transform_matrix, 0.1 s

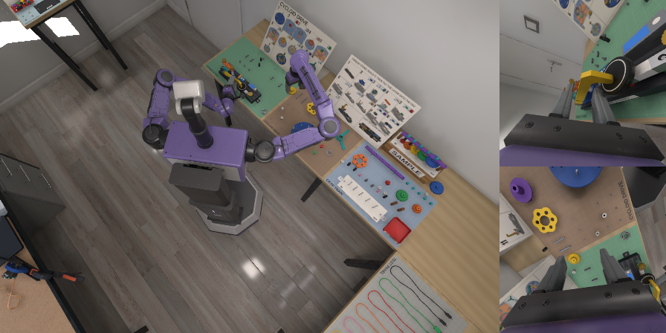R 488 -342 183, 0 0 -100, -54 84 0, 63. L 559 2 79, 99 -1 -17, -16 -21 -96, 36. Base. Camera -349 -288 1374, 30 8 -95, 16 -99 -4
right matrix: -0.844 -0.536 -0.001 0.488 -0.536 0.844 -0.003 -0.342 0.002 -0.002 -1.000 0.183; gripper: 0.063
left matrix: 0.024 -0.165 0.986 0.559 -0.977 -0.214 -0.012 0.002 0.213 -0.963 -0.166 0.079; gripper: 0.036
base: 0.000 0.000 0.000

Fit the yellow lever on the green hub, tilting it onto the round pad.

left matrix: 0.023 -0.160 0.987 0.537 -0.979 -0.204 -0.010 0.002 0.203 -0.966 -0.161 0.081
